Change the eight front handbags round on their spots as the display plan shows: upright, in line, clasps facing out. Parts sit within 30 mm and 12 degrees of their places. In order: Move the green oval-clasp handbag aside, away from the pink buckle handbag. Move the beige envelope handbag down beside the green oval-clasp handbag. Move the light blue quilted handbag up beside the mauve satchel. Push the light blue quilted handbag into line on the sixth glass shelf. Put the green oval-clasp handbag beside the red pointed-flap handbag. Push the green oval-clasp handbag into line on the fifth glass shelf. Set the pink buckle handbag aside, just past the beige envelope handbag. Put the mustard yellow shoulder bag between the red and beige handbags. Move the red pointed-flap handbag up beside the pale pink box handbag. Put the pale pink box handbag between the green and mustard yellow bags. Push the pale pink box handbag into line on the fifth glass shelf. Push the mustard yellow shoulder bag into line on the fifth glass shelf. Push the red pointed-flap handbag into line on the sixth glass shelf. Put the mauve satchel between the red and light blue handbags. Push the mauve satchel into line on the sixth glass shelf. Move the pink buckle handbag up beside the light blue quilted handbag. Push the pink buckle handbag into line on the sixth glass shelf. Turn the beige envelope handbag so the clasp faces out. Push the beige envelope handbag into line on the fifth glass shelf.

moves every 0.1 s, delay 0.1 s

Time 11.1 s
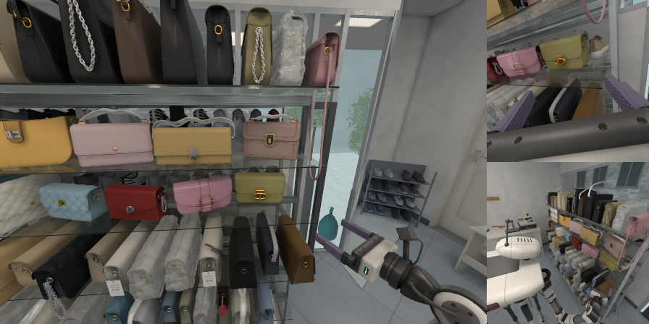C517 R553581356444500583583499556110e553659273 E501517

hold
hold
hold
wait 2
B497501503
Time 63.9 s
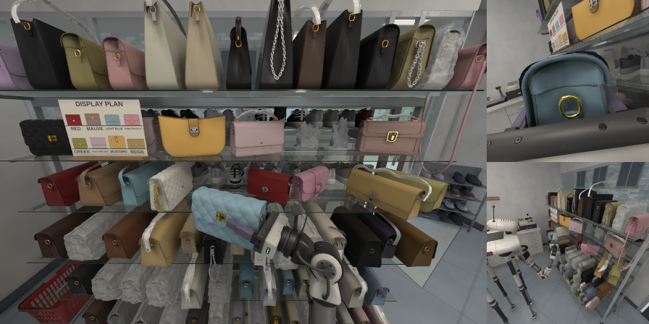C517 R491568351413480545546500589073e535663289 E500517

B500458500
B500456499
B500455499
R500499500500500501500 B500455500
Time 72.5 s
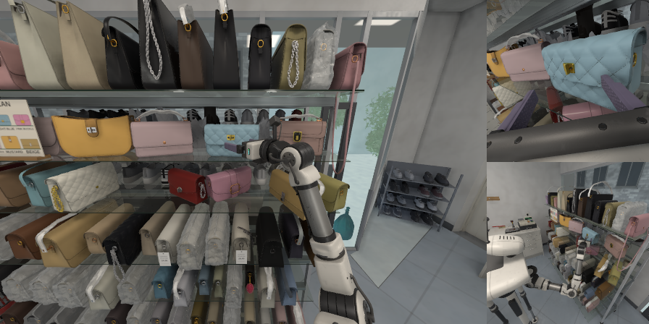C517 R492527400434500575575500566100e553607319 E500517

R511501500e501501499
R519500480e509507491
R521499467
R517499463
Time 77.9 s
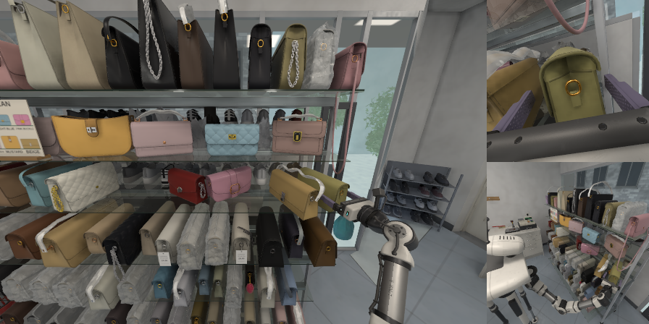C517 R583578406465493594594500535110e560639294 E500517

R478500518
R489500518
R499501518
R505500518
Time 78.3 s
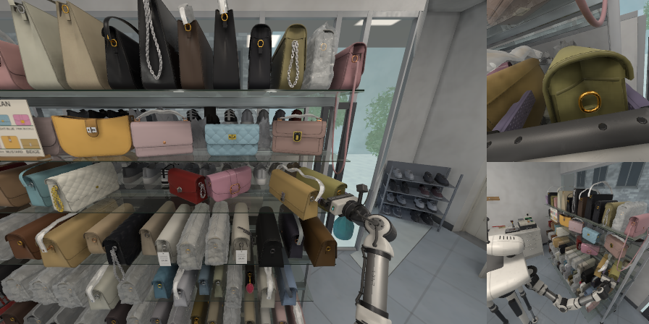C517 R577578412465493594594500535110e558639297 E500517

R507499516
R504500510
hold
R500501501
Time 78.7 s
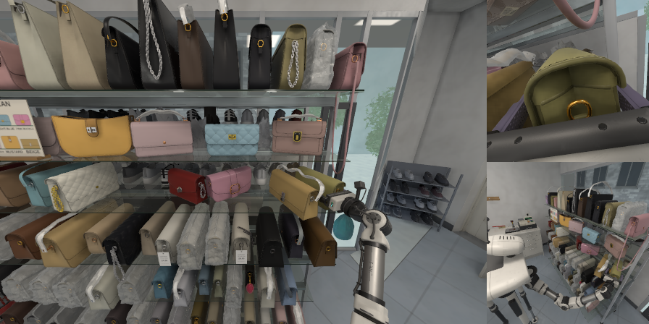C517 R579578417465493594594500535110e558634300 E500517

R500500501500500500460
R500500501500500500460
R500500500500500500460
R500500500500500500460
R500500500500500500460
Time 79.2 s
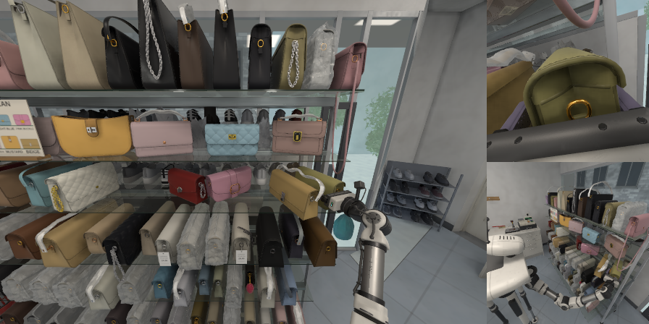C517 R580578418465493594594500535079e558634300 E500517

R499500500500500500460
R499500500500500500490
R500500500500500500490
R500499500500500500490
R500490500502500501500
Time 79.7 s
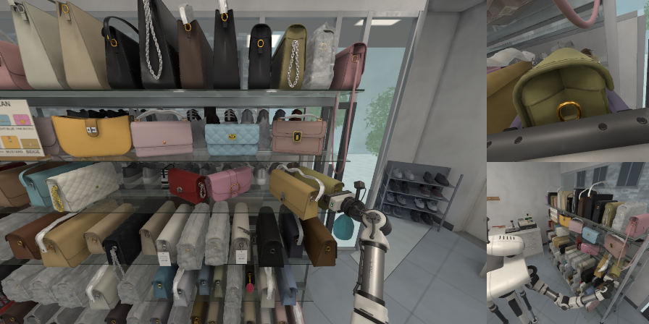C517 R579578418465493594594500535075e558634300 E500517

R500480500505500502500
R500472499507500502500
R500473499507500502500
R500482499
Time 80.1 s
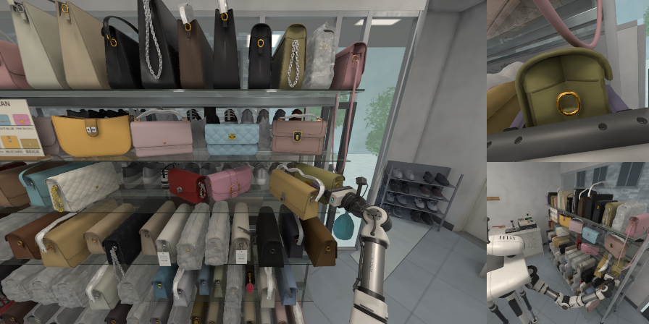C517 R579569417466485593594500535075e559631302 E500517

R500492500
hold
hold
hold
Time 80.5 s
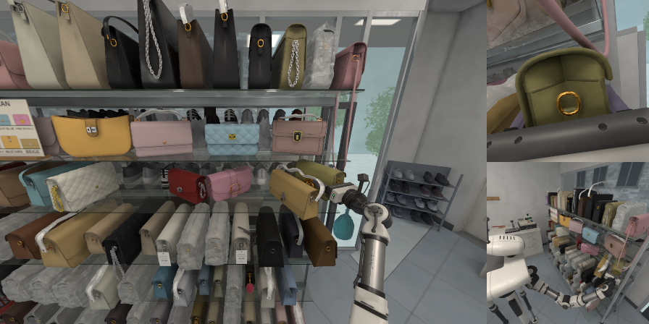C517 R579567418466485593594500535075e559631302 E500517

hold
hold
R500498499502500501500
hold
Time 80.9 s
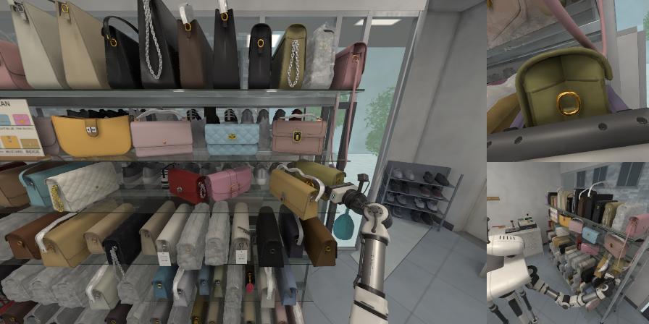C517 R579567418466484593594500535075e559631302 E500517

hold
hold
hold
hold
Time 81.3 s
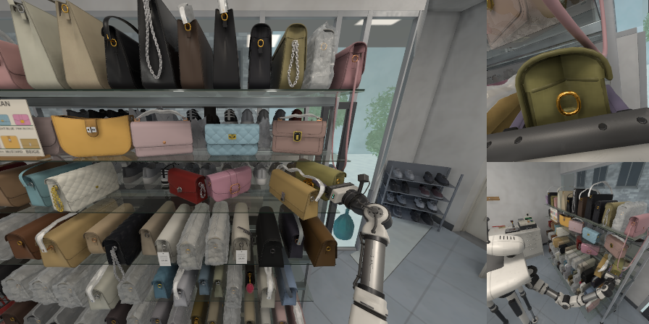C517 R579567417466483592594500535075e558631302 E500517

hold
hold
hold
hold
R505499483
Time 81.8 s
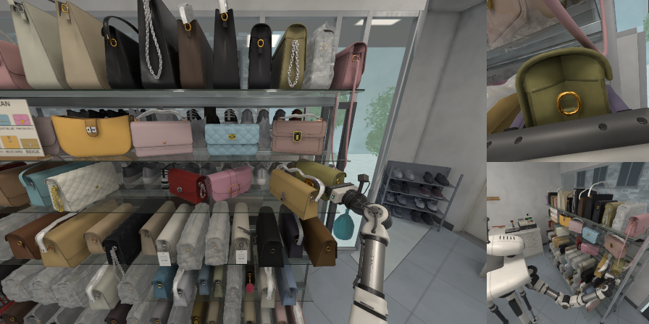C517 R579567417466483592594500535075e558631302 E500517

R511499466
R516498456
R514497457
R514498458e503512482
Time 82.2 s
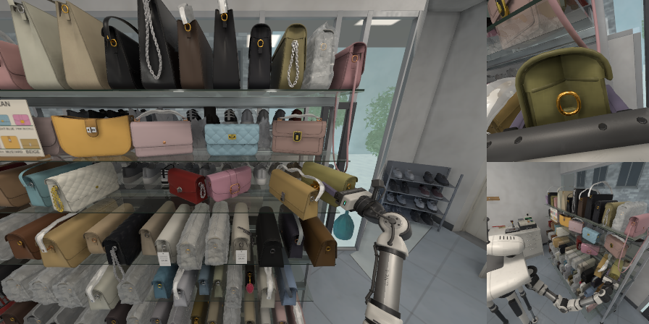C517 R585567402466484593594500535075e561636294 E500517

R514498458
R515498458502500500500
R514499458
R514498458
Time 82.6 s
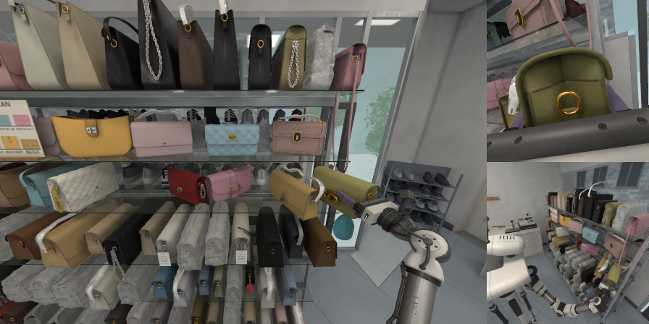C517 R590568387466483592594500535075e562640288 E500517

R513498457
R510498455501497500500
R505499453501493500500
R498499452501487500500
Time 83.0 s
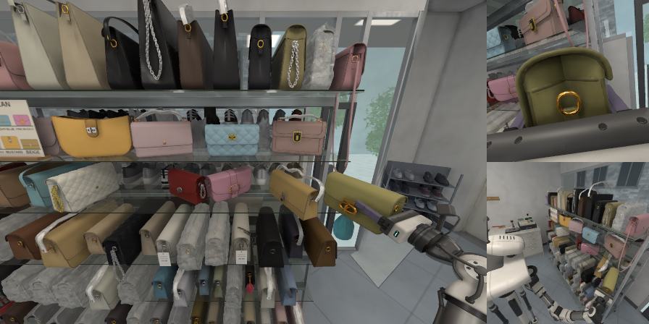C517 R595568367461483591592500539075e565643278 E500517

R493499452501484500500
R490498451501482500500
R490498454501483501500
R493498471501489501500
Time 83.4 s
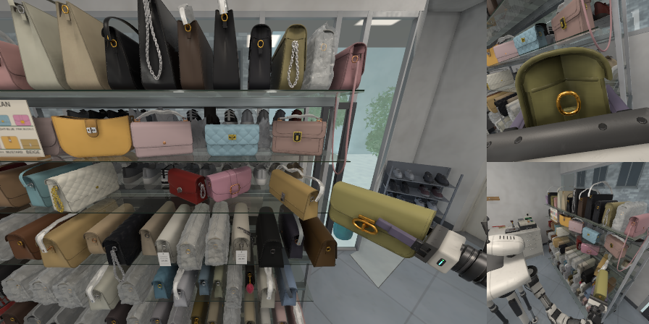C517 R592568347441483579580500560075e568642273 E500517

R497499489
hold
hold
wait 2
B500504500
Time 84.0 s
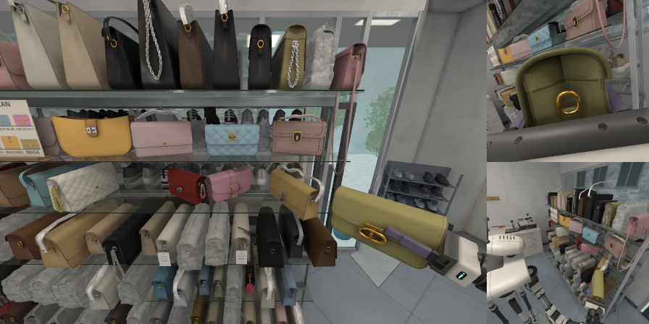C517 R591568344438483577578500563075e569642272 E500517

B500512500
B500520500
B500527500
R499498500 B500533500
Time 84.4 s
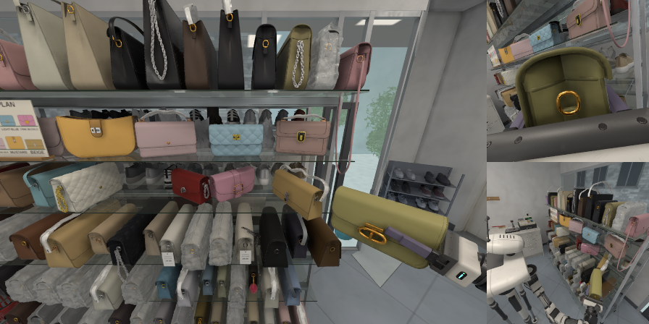C517 R591568344438483577578500563075e569642272 E500517

B500537500
B501540500
B501540500
B500538500
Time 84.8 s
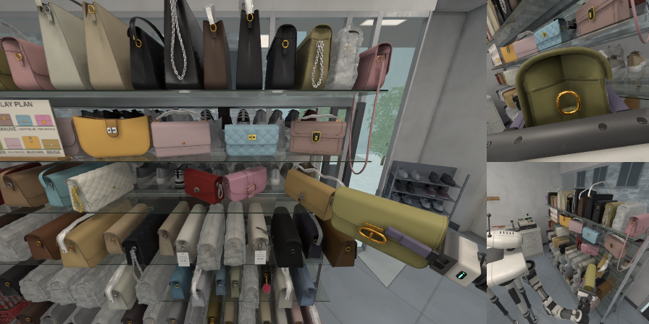C517 R591568344438483577578500563075e569642272 E500517

B500534501
B500529501
B500522500
B500514500
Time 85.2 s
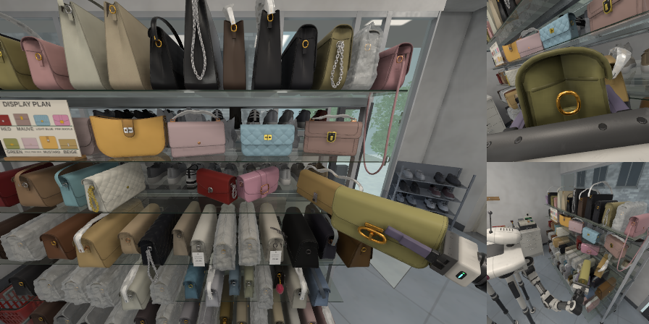C517 R591568344438483577578500563075e569642272 E500517

B500506500
hold
hold
R477499501501498501500 B500500500
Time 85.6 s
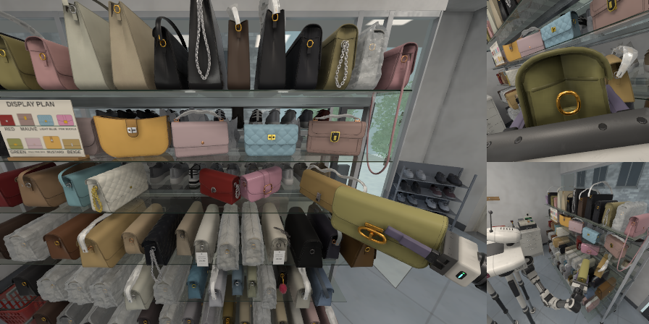C517 R591568344438483577578500563075e568642272 E500517

R453499503501496500500
R440499504500495500500
R441499503500495500500
R442499502501495501500
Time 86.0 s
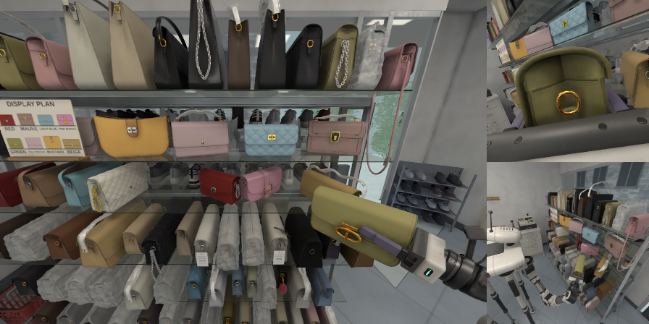C517 R570568345434483573574500567075e561650273 E500517

R442499503501495501500
R442499503501495501500
R442499503501495500500
R443498503501495500500
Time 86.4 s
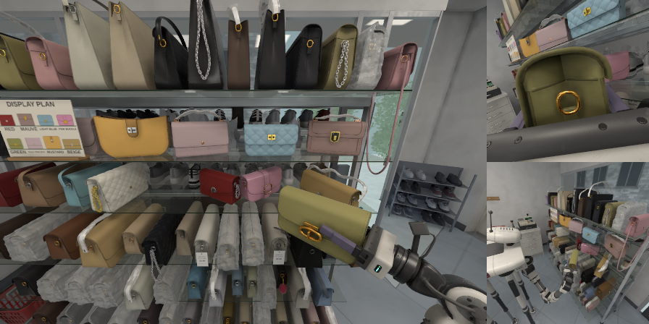C517 R546568346429483568569500572075e553657275 E500517

R443499503500495500500
R443499502500495501500
R443499503501495501500
R442499503501495501500
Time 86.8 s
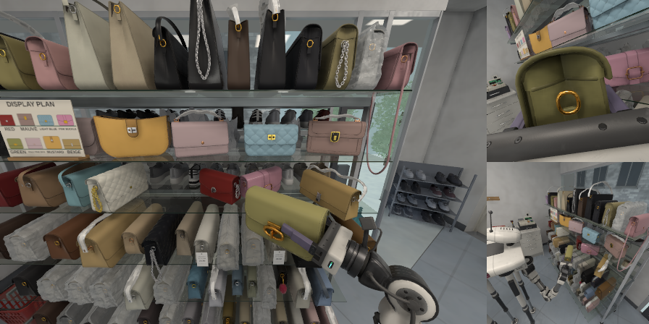C517 R525568347425483564565500576075e548660277 E500517

R443499503501495500500
R443499502500495500500
R443499502500495501500
R443499503500496501500
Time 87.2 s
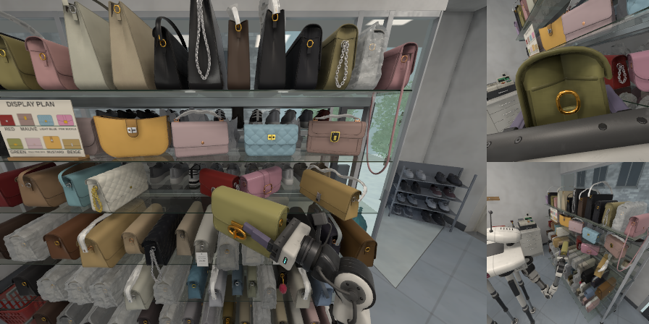C517 R497568348420483558559500581075e540663282 E500517

R443499503501496501500
R443499502501495500500
R443499502500495500500
R443499503500495501500
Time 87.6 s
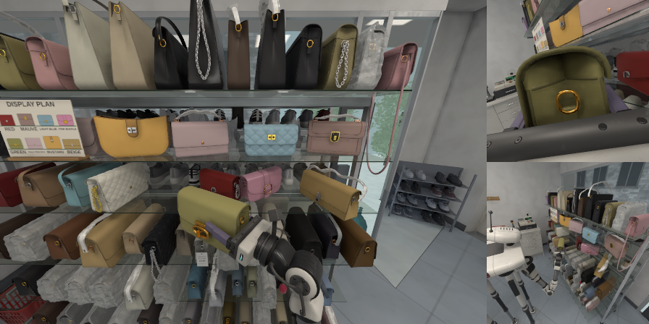C517 R473568349417483553554500584075e533664288 E500517

R443499503501495501500
R443500503501495500500
R443500504500495500500
R444499504500496501500
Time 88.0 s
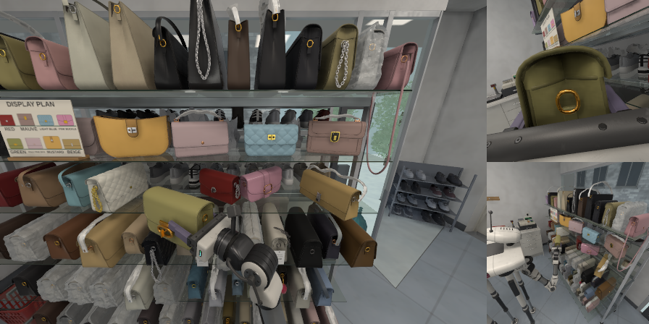C517 R452568350414483547548499588075e528663294 E500517

R444499504500496501500
R443500504500495500500
R445500507500495500500
R452499517500496501500
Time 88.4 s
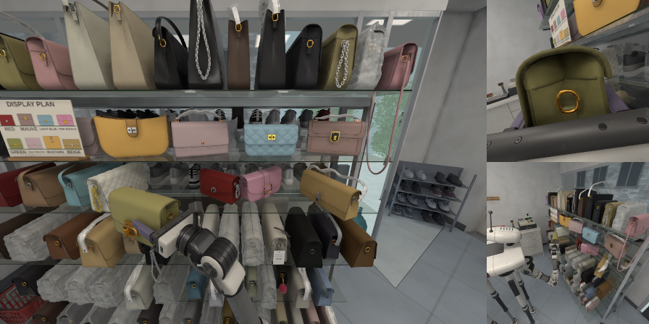C517 R426568351410483541541500591075e516658305 E500517

R463499529
R478500540501499500500
R491500546
R499499549
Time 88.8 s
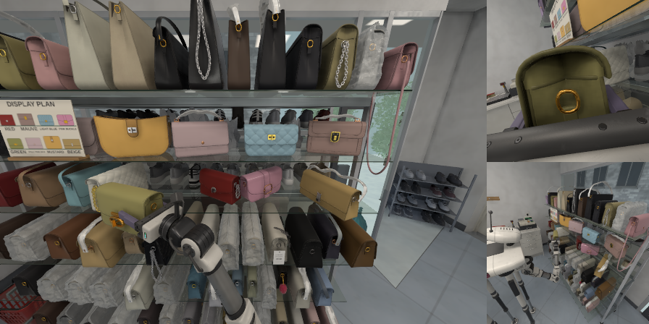C517 R414569365409483538539499592075e513652313 E500517

R501499549
R502499550
R503499550
R503499550
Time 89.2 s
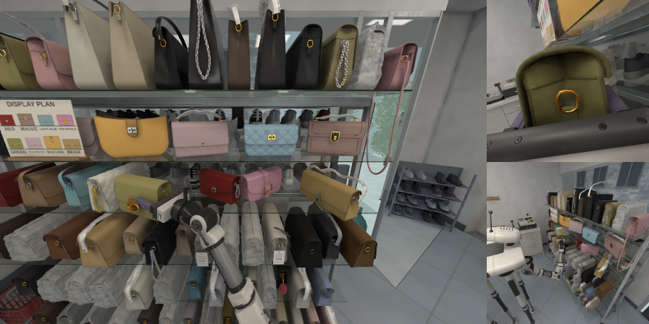C517 R413568383409483538539499592075e513647318 E500517

R501499548
R494502541
R488506532499500500500
R489512519498500498500
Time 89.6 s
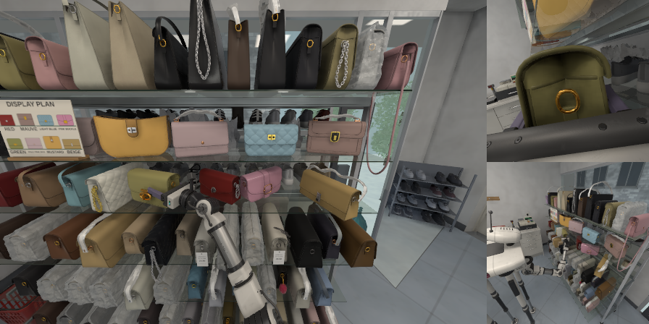C517 R410570402409483538539500592074e510637325 E500517

R497516509498501496500
R501518502498501495500
R501517500498500495500
R500511500499500497500
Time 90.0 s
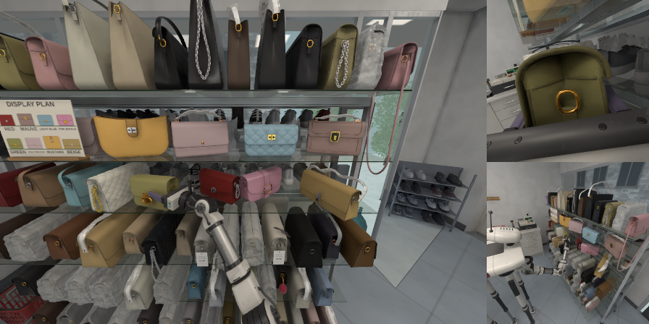C517 R409577404408490539539500592075e510637325 E500517

R500507501499500498500
hold
hold
R500500500499500499528
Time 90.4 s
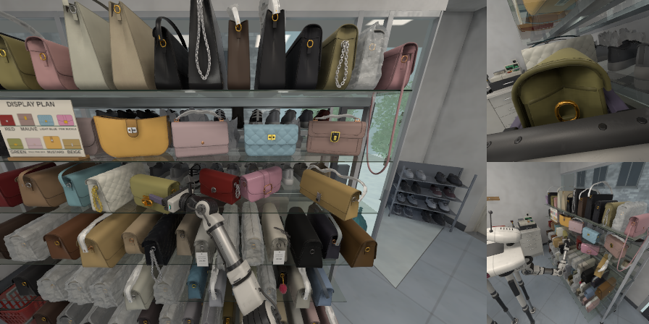C517 R409579404408492539539499592074e510638325 E500517

hold
hold
hold
hold
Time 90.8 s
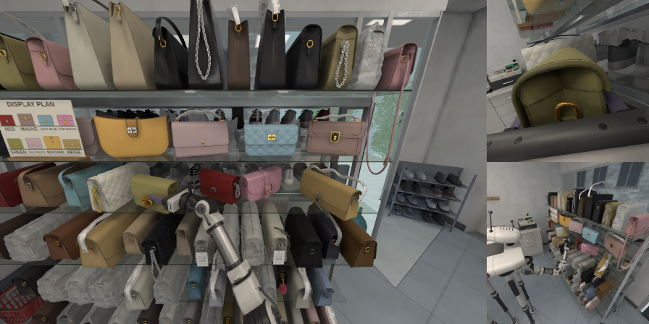C517 R409579404408493539539500592079e511637325 E500517

hold
hold
hold
Re506496501
R500499500e519486504
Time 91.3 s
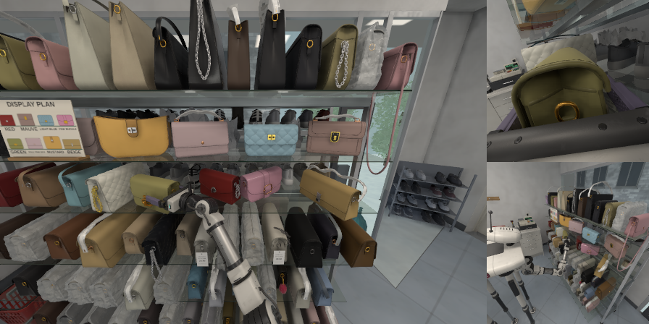C517 R409579404408493539539500592102e511637325 E500517

R500498500e529477506
Re533471507
Re531468506
R500500500e529466505
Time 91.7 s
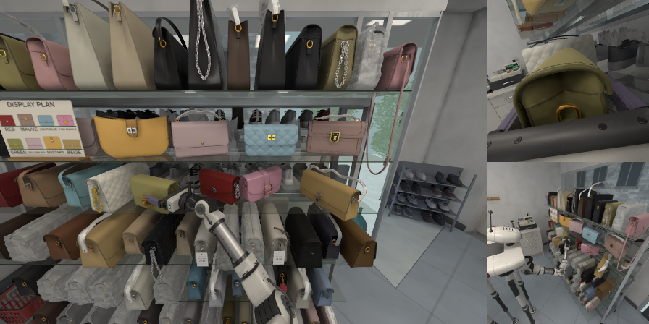C517 R409578404408493539539500592102e524625328 E500517

R500499499e526464504
Re522465503
Re518465502
Re513469502
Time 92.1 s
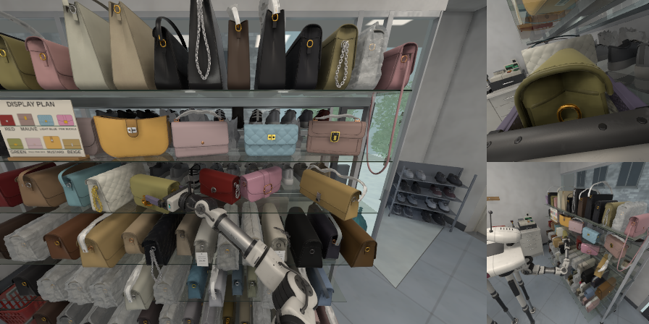C517 R409578404408493539539500592102e531614329 E500517

Re509472502
Re508478500
Re506480500
Re504484500
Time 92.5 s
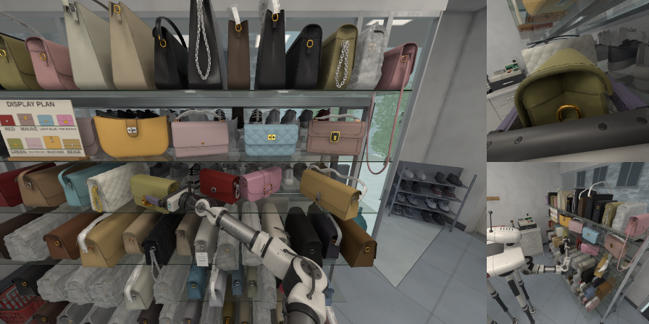C517 R409579404408493540540500592102e536602330 E500517

Re503486500
Re502488500
Re503490499
Re501492500
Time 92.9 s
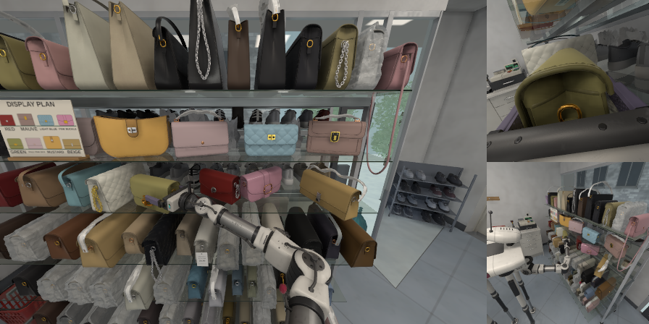C517 R409579404408494540540500592102e537596330 E500517

R500500499500499501500e501493500
Re501492500
R500500500500500500500
R511499495
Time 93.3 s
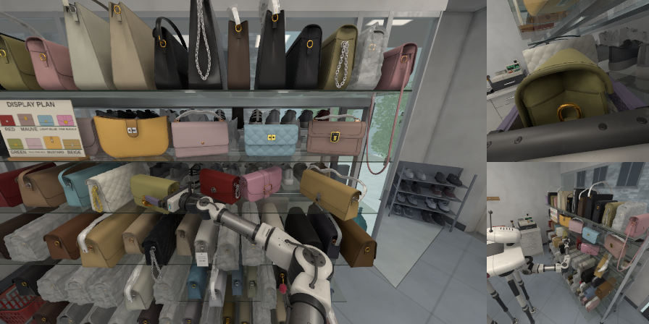C517 R409579404408493539539501592102e538593330 E500517

R527500487
R539500483
R541500482
R534500479500501500500
